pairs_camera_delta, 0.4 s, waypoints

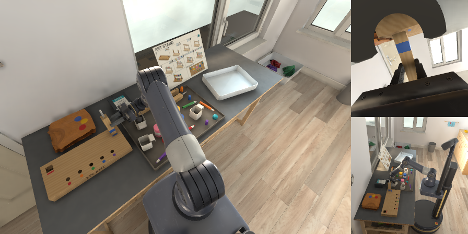R -340 29 802, -78 55 -30, 63 63 -46, 29. Base. Camera 784, 0 -60 -80

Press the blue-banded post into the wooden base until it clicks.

position x=+0 y=+5 z=+6 rotation rx=-0.2 ry=+0.1 rz=-0.1 grip=-11 | base forward=+0 left=+0 turn_left=+0.0
